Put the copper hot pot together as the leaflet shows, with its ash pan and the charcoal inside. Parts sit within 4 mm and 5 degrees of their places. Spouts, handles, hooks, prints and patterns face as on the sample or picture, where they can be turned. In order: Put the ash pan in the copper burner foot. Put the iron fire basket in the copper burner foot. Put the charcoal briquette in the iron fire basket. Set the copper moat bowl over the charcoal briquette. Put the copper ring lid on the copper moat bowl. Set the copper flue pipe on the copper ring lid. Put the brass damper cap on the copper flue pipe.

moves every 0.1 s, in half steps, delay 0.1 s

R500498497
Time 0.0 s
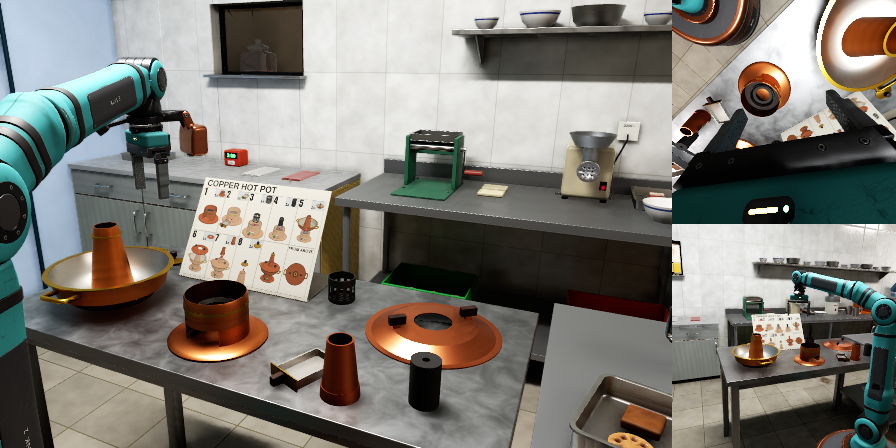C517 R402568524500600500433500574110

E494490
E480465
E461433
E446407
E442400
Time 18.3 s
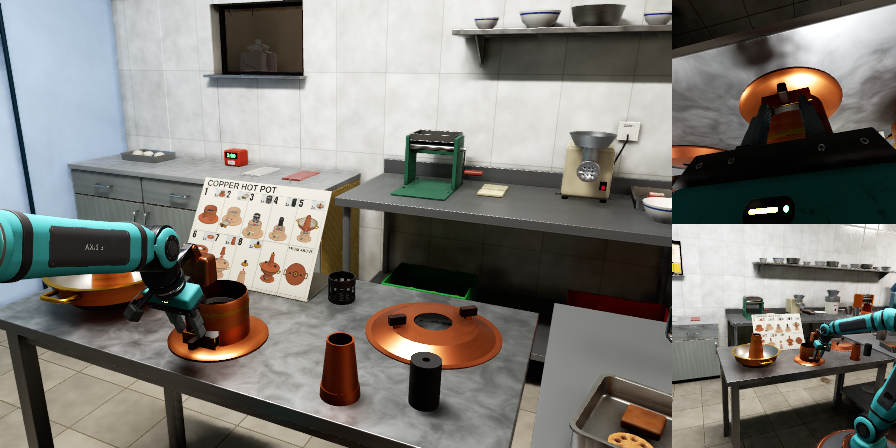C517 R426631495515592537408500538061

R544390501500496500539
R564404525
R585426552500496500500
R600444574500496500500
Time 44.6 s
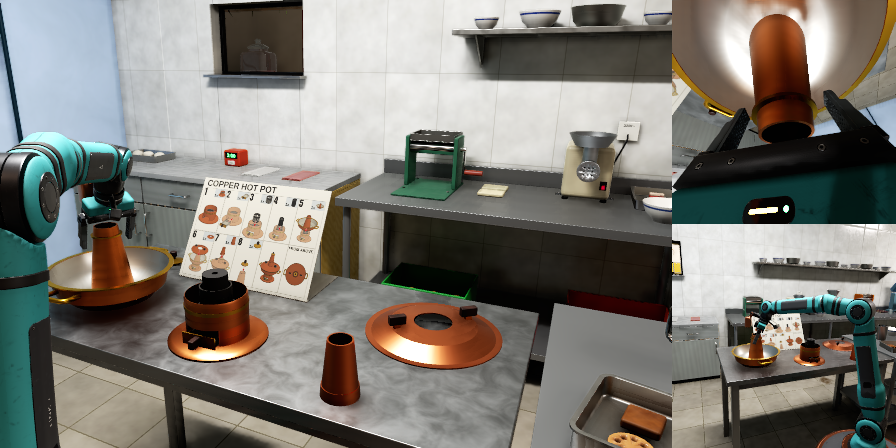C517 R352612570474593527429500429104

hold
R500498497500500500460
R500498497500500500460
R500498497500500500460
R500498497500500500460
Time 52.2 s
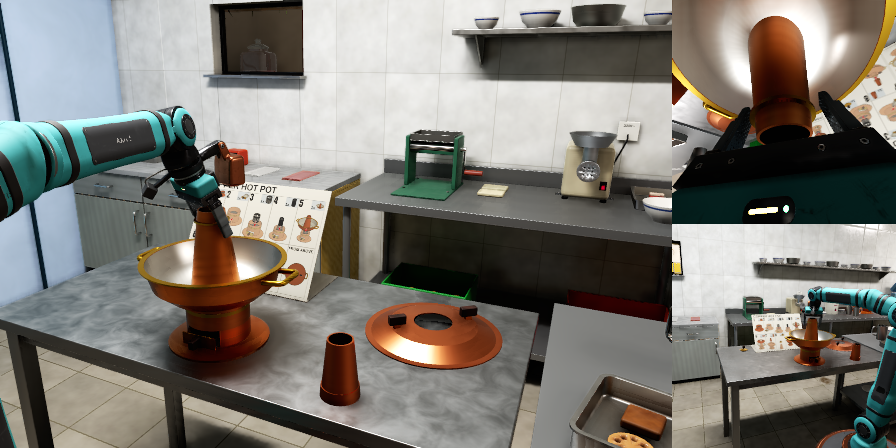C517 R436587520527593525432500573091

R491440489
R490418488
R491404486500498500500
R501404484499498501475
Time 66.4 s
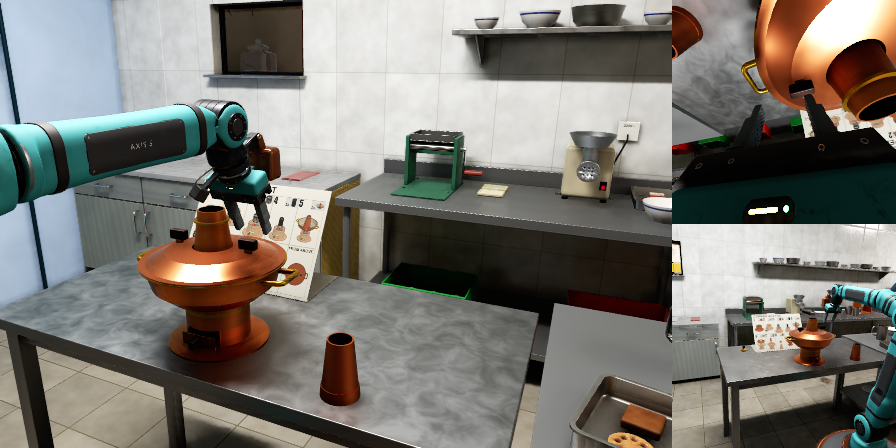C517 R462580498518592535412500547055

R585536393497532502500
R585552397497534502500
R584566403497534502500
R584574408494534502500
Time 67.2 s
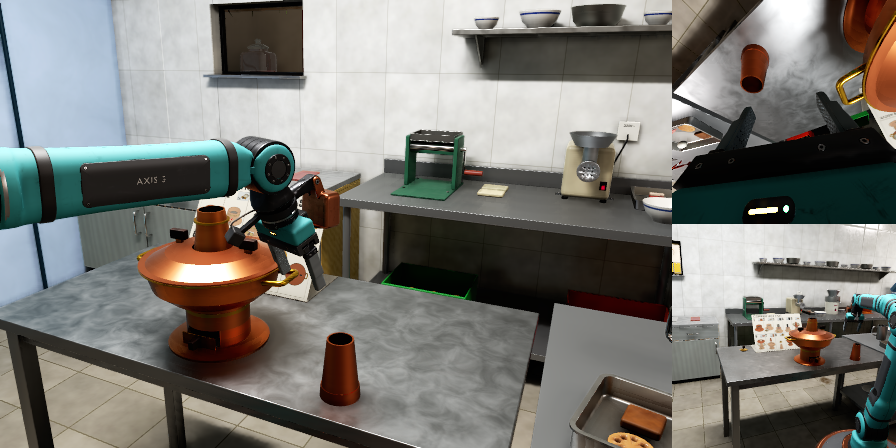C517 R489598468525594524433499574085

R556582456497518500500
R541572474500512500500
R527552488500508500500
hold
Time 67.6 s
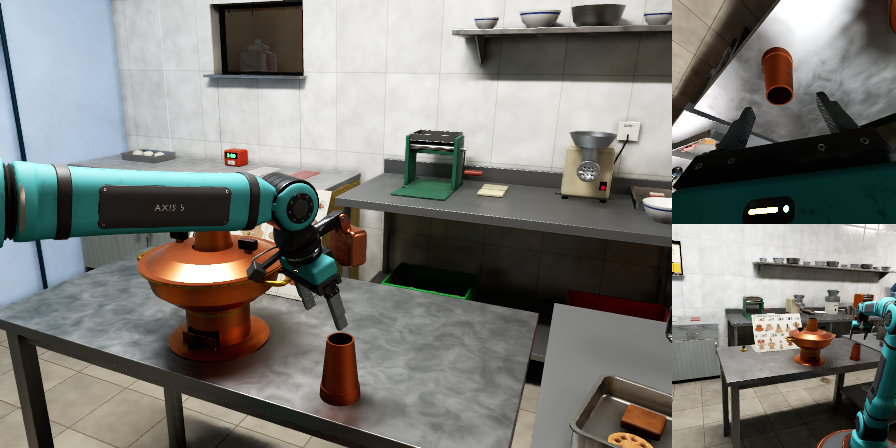C517 R498611462527594521440499580085

R504512498
hold
hold
hold
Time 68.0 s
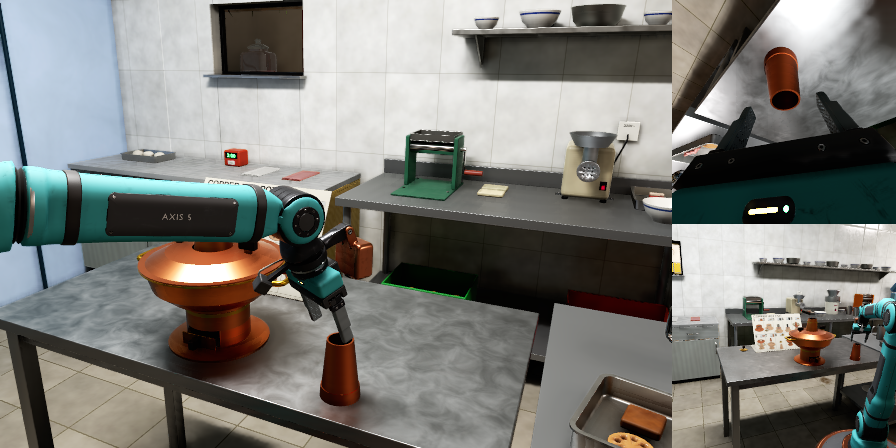C517 R499614462527594520442499581085

R505516503498498499500
R510534507
R516560512
R521576515
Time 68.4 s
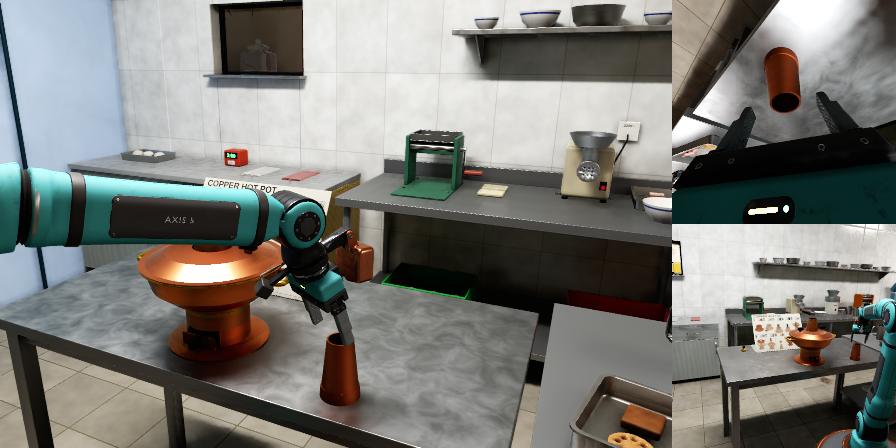C517 R500618463527594519441500581085

R519576514
R518564513
R510542507
R505520504
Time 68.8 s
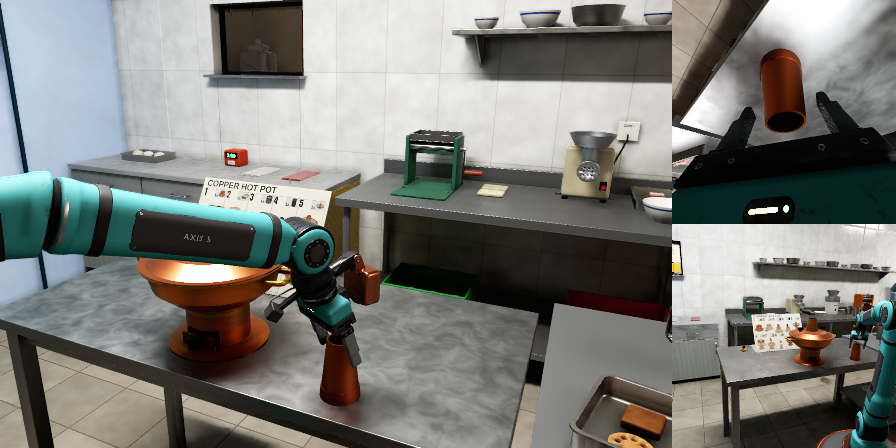C517 R503629465527594519441500581085

hold
hold
R498500499500500500460
R498498499500500500460
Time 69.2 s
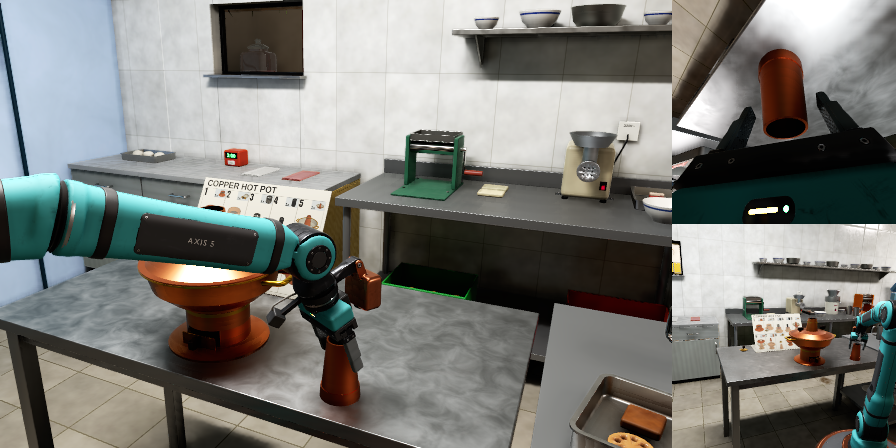C517 R503630465527594519441500581085

R498498499500500500460
R498498499500500500460
R498498499500500500490
R498498499500500500490
R498498499500500500490
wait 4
R498480499
R497460500
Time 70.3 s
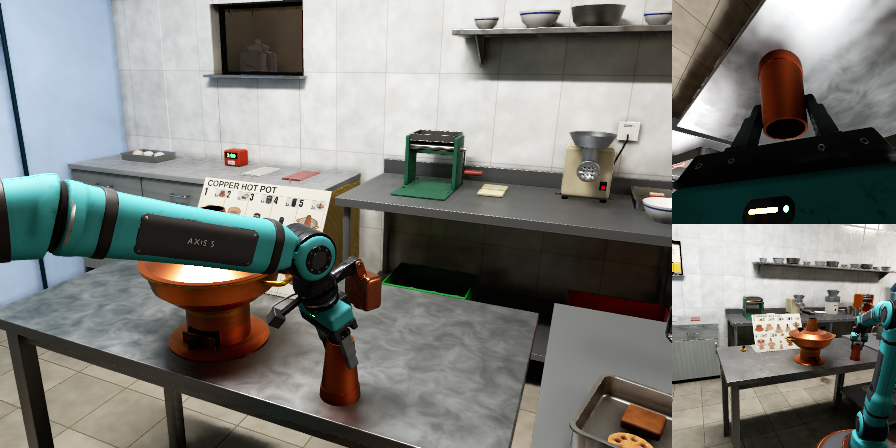C517 R503630465527594519441500581057

R492428504500496500500
R486404509500494500500
R474382518500488500500
R464370528500486500500
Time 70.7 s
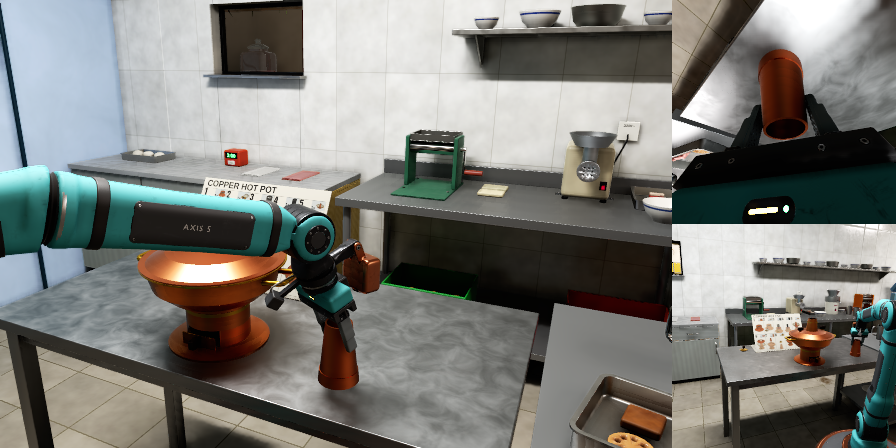C517 R502618466526594520439500579057

R455364536500482500500
R449362538500480500500
R447362541501478498500
R444362541503476500500
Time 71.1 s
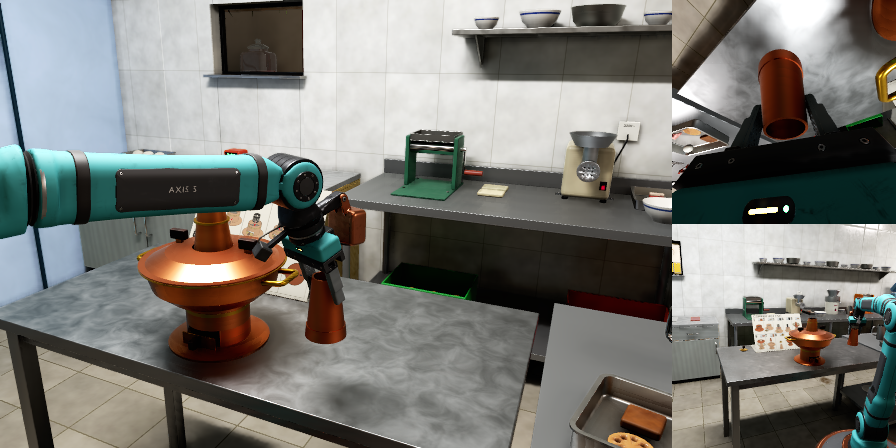C517 R494597472524594522431501572057

R442366544503474500500
R436370546501472501500
R431374552500472500500
R424380556500472500500
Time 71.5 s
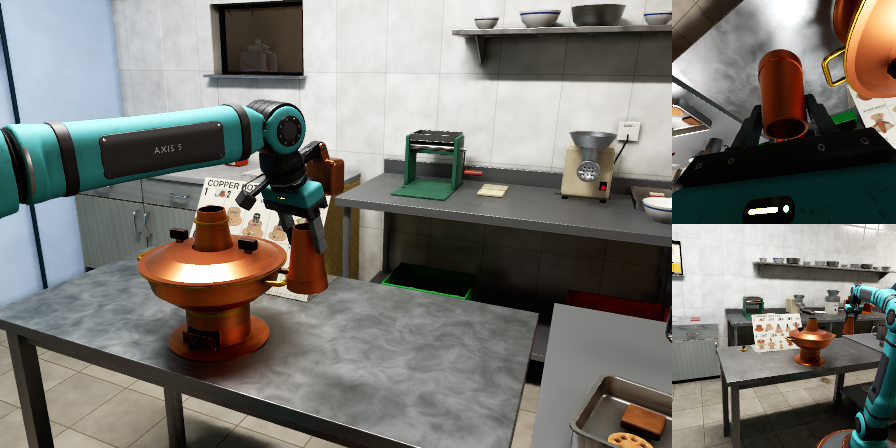C517 R485576479521594526421500562057

R417388563500472500500
R410398567501472502500
R405410573501472502500
R398420579501472502500
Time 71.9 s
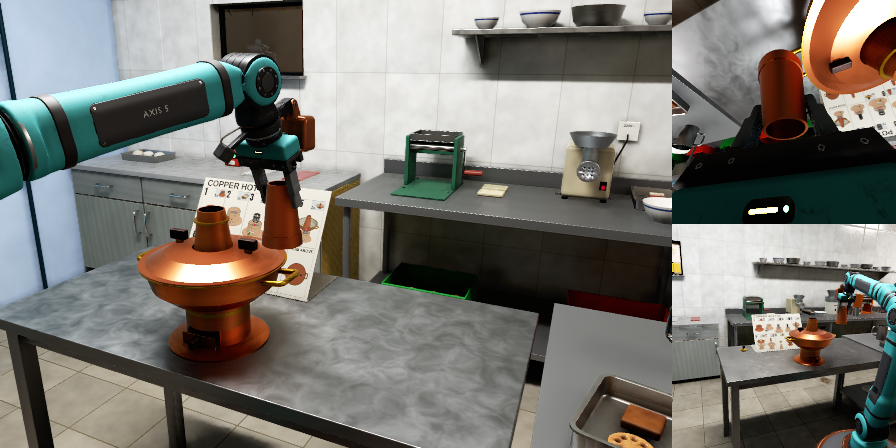C517 R472560490517594528413501549057

R393434583500474500500
R386444585502476499500
R384456587502478499500
R383468587503480501500
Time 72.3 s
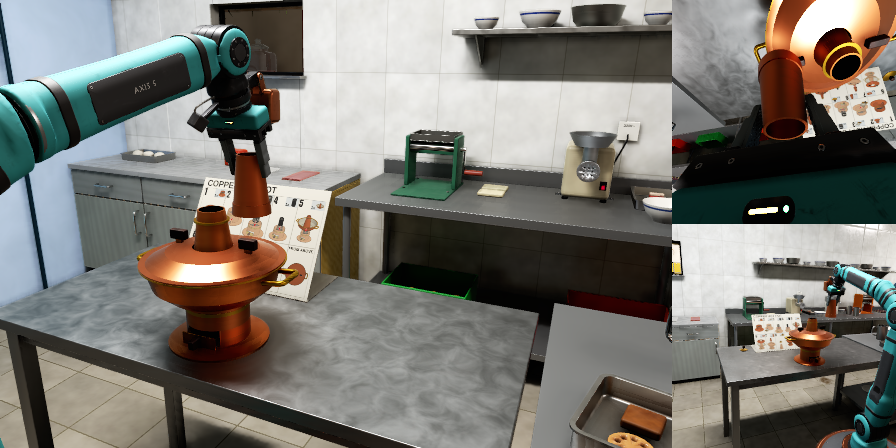C517 R455550503513594530407501537057

R388482585501482502500
R398492578501486502500
R419506561501490502500
R442516543
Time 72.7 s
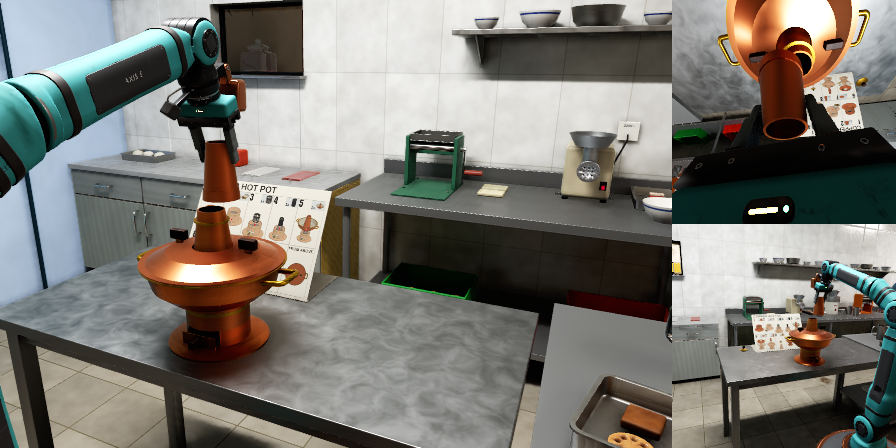C517 R438548516510594531404501529057

R465516523
hold
hold
hold
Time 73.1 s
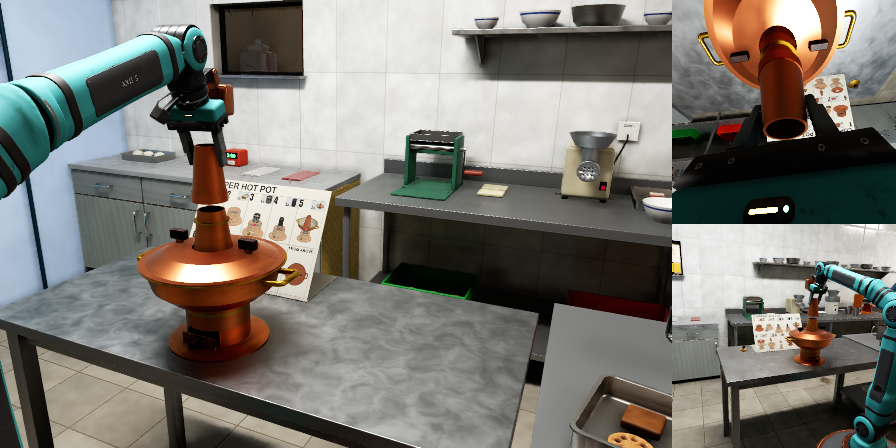C517 R434551519509594532404500528057

hold
R499496498
hold
R501496496
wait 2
R501508496
R501522496501500498500
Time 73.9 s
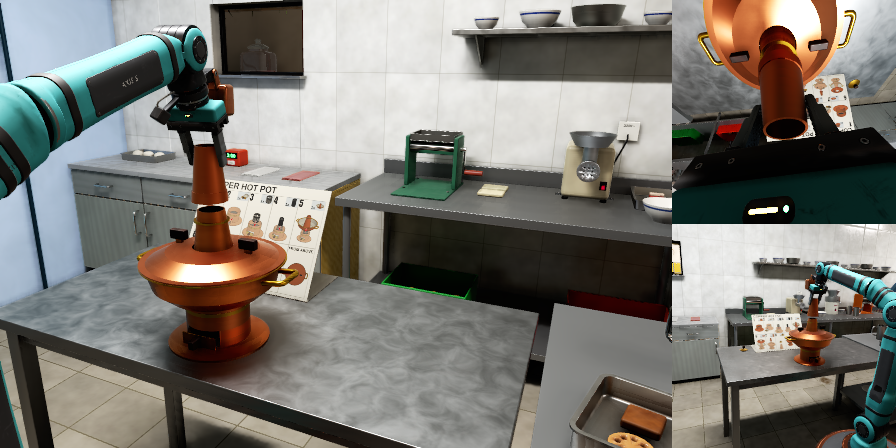C517 R434551519509594532404500528057

R499536496
R499542496
R499536496
R499530498
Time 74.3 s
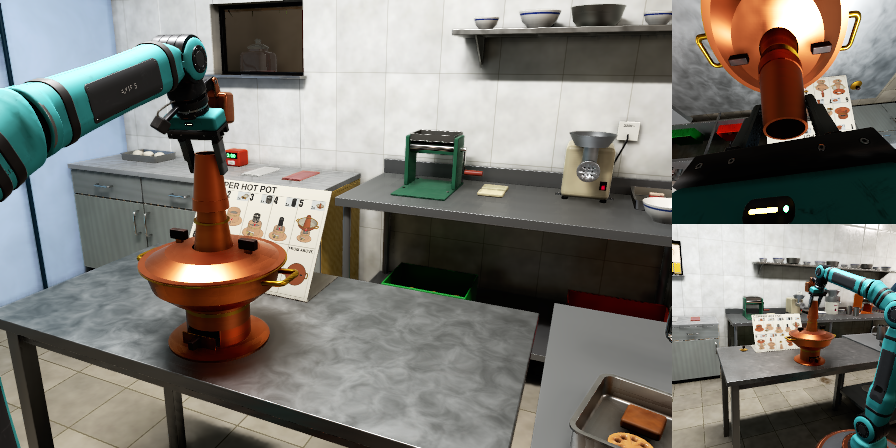C517 R434557519510594532404501528057

R499520498
R499516498
hold
hold
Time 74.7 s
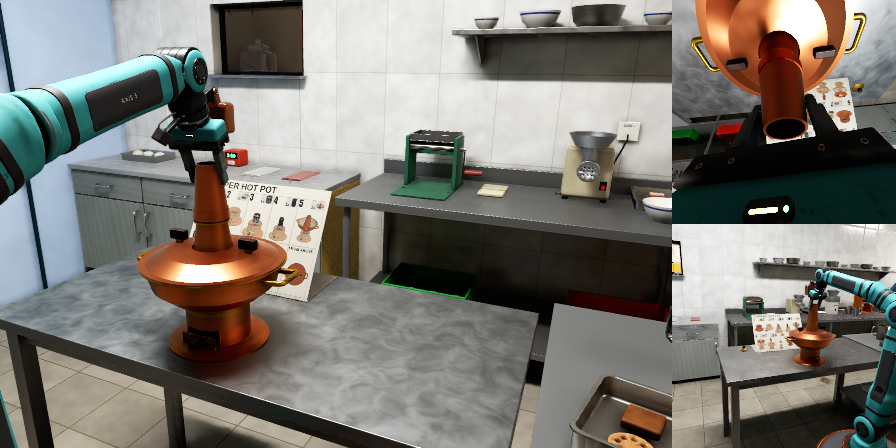C517 R434561519510594532404501528057

R499500496
hold
hold
R499496498
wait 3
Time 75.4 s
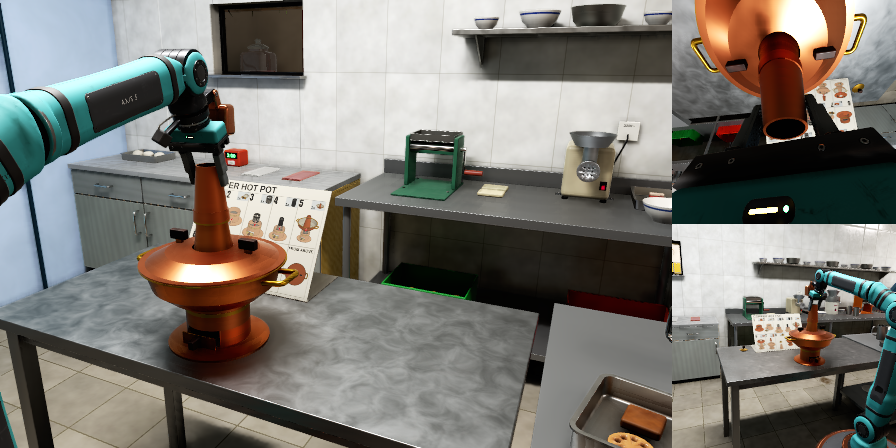C517 R434561519510594532404501528057

R499498496500500500516
hold
hold
hold
